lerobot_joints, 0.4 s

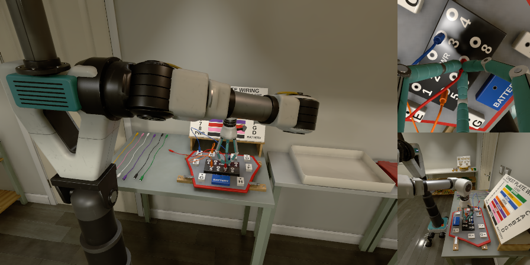R joints 59 68 -82 112 71 -74 -135, 481 -378 932, 1 1 -100, -100 0 -1, 3, tips 0 -10 200, 5 1 198, -8 3 199. Torso joints 522. Base. Camera -415 -365 1549, 88 12 -46, 14 -99 2
{"j1.pos": 58.6, "j2.pos": 68.5, "j3.pos": -81.7, "j4.pos": 111.9, "j5.pos": 70.9, "j6.pos": -74.4, "j7.pos": -134.7, "grip.pos": 2, "thumb_x.pos": 0.0, "thumb_y.pos": -10.2, "thumb_z.pos": 199.6, "index_x.pos": 4.8, "index_y.pos": 1.2, "index_z.pos": 198.2, "middle_x.pos": -8.2, "middle_y.pos": 2.7, "middle_z.pos": 199.1, "t1.pos": 521.7, "forward.pos": 0.0, "left.pos": 0.0, "turn_left.pos": 0.0}

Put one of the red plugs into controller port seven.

{"j1.pos": 58.1, "j2.pos": 68.0, "j3.pos": -82.1, "j4.pos": 111.0, "j5.pos": 70.6, "j6.pos": -73.9, "j7.pos": -135.0, "grip.pos": 0, "thumb_x.pos": 0.0, "thumb_y.pos": -4.5, "thumb_z.pos": 197.9, "index_x.pos": 3.2, "index_y.pos": 1.4, "index_z.pos": 198.6, "middle_x.pos": -5.7, "middle_y.pos": 0.1, "middle_z.pos": 198.7, "t1.pos": 521.2, "forward.pos": -0.1, "left.pos": 0.1, "turn_left.pos": 0.0}
